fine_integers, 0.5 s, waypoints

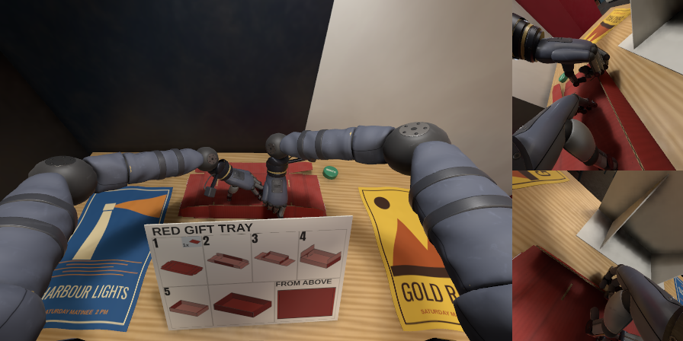R 499 -76 837, 21 0 -98, -98 2 -21, 23, tips 16 20 106, 17 72 107, 6 44 75, -10 40 66, -21 39 60. L 540 40 815, 2 -2 -100, -2 100 -2, 96, tips 17 10 123, 21 -106 124, 3 -110 125, -13 -107 122, -28 -104 102. Base. Head 0 49. Camera 125 0 1439, 66 0 -75, 0 -100 0
49867,-7620,83697,-20831,21338,-2238,2303,1626,1989,10624,1670,7227,10672,624,4356,7476,-985,4019,6621,-2125,3926,5984,54005,3991,81489,-380,31201,-257,9600,1660,1020,12295,2107,-10578,12419,285,-11045,12468,-1255,-10684,12157,-2811,-10441,10219,0,0,0,-11,8521

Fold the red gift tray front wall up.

49179,-7711,83844,-20787,21371,-2253,2087,1630,1982,10621,1665,6798,10630,614,4345,7450,-989,4020,6626,-2100,3927,5993,53590,4104,80290,-90,31410,395,8600,1547,714,12372,2107,-10568,12423,886,-9610,12775,-1250,-10689,12155,-2811,-10441,10219,-16,0,1,-11,8550
